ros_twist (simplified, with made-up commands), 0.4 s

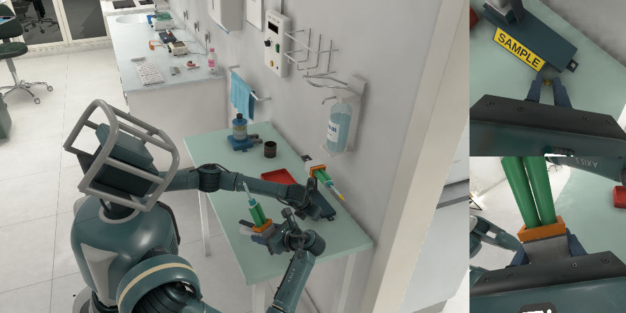R 437 -6 97, -28 86 -42, 94 33 6, 58. L 690 44 16, 55 15 -82, 27 -96 0, 22. Base. Camera -26 -764 1000, 37 74 -56, 89 -46 -3

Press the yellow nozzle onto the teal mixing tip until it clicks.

right_twist: {linear: {x: 0.000, y: 0.000, z: 0.000}, angular: {x: 0.00, y: 0.00, z: 0.00}}
right_gripper: {position: 0.048}
left_twist: {linear: {x: 0.000, y: 0.000, z: 0.000}, angular: {x: 0.00, y: 0.00, z: 0.00}}
left_gripper: {position: 0.002}
cmd_vel: {linear: {x: 0.000, y: 0.000}, angular: {z: 0.000}}
